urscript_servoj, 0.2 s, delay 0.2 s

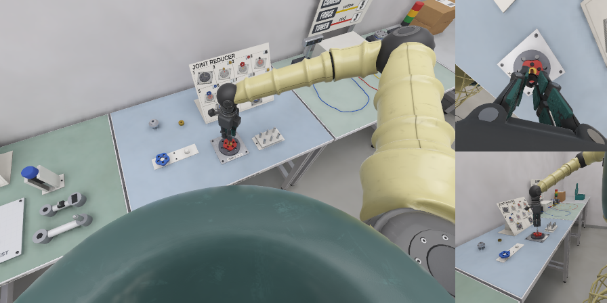R joints 89 41 64 113 78 66 27, 633 -128 115, 0 0 -100, 74 -67 0, 19. Torso joints 847. Base. Head -12 60. Camera 116 -15 860, 50 -10 -86, -21 -98 0
servoj([1.5482, 0.7121, 1.1175, 1.9662, 1.3642, 1.1547, 0.4667])
rq_move(211)
set_torso([0.847])
set_base([0.000, 0.000, 0.0000])
set_head([-0.2074, 1.0385])

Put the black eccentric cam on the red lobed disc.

servoj([1.5407, 0.7094, 1.1123, 1.9592, 1.3573, 1.1470, 0.4663])
rq_move(228)
set_base([0.000, 0.000, 0.0002])
